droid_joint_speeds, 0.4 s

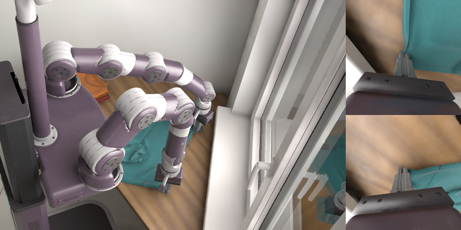R joints -10 42 62 77 -9 -1 -37, 341 -141 16, 0 0 -100, -83 56 0, 3. L joints -12 97 -3 39 0 47 39, 587 76 15, 1 0 -100, -45 90 0, 1. Torso joints 761. Base. Camera -235 -942 1604, 36 53 -76, 89 -44 12

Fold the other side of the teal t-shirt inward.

[-0.07, -0.30, 0.16, 0.06, 0.07, 0.09, 0.07, 0.99, 0.01, -0.18, 0.07, 0.18, 0.00, -0.07, -0.01, 0.98, 0.000, 0.000, 0.000, 0.000]
